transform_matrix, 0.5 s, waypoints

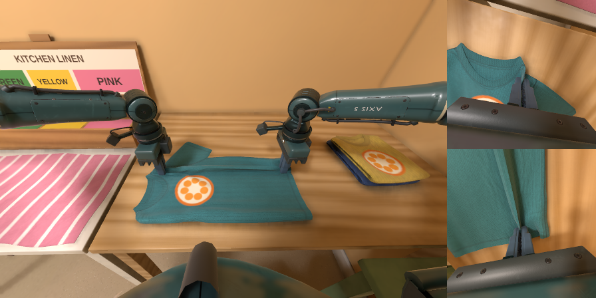R 441 -227 18, -1 0 -100, 100 -8 -1, 4. L 470 144 19, -2 0 -100, 100 -8 -2, 4. Base. Head -6 41. Camera 113 -8 402, 75 -7 -66, -10 -100 0
right matrix: 0.082 0.997 -0.014 0.441 0.997 -0.082 -0.003 -0.227 -0.004 -0.013 -1.000 0.018; gripper: 0.004
left matrix: 0.082 0.996 -0.019 0.470 0.997 -0.082 -0.001 0.144 -0.002 -0.019 -1.000 0.019; gripper: 0.004
base: 0.000 0.000 0.000
head: -0.100 0.721

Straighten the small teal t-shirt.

right matrix: 0.082 0.965 -0.250 0.363 0.997 -0.080 0.018 -0.222 -0.003 -0.250 -0.968 0.115; gripper: 0.006
left matrix: 0.080 0.964 -0.254 0.393 0.997 -0.077 0.018 0.151 -0.002 -0.255 -0.967 0.136
